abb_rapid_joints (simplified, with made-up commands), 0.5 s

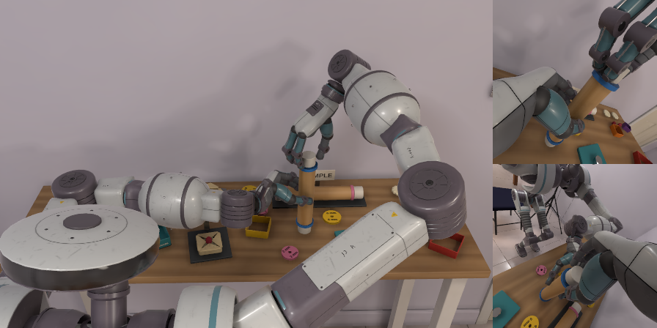R joints -5 122 51 83 150 -101 -95, 656 -408 270, 2 1 -100, -47 88 0, 46, tips 21 25 153, 33 91 155, 9 91 154. L joints 122 5 -88 110 21 -68 150, 656 -399 142, 17 -88 -45, -98 -18 -1, 36, tips 22 -29 153, 33 -85 154, 10 -86 154. Torso joints 276. Camera -388 -297 1015, 81 5 -59, 3 -100 -3
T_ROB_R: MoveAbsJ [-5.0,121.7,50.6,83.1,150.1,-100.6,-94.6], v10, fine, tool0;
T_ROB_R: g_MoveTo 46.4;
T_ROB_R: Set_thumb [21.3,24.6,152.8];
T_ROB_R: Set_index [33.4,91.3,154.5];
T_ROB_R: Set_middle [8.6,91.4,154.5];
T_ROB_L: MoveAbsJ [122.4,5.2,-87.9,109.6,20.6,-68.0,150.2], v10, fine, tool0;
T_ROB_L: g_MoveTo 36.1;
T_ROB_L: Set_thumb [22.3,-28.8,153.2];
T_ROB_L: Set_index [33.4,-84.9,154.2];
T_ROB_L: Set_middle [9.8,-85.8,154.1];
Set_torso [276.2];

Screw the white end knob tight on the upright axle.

T_ROB_R: MoveAbsJ [-9.3,126.6,53.5,79.7,148.1,-112.5,-112.7], v40, fine, tool0;
T_ROB_R: g_MoveTo 46.7;
T_ROB_R: Set_thumb [21.3,24.7,152.8];
T_ROB_R: Set_index [33.5,91.6,154.5];
T_ROB_R: Set_middle [8.6,91.3,154.5];
T_ROB_L: MoveAbsJ [122.2,5.2,-88.1,109.5,20.5,-67.8,150.2], v10, fine, tool0;
T_ROB_L: g_MoveTo 21.3;
T_ROB_L: Set_thumb [24.2,-65.9,141.1];
T_ROB_L: Set_index [30.9,-64.9,148.2];
T_ROB_L: Set_middle [8.5,-67.7,148.0];
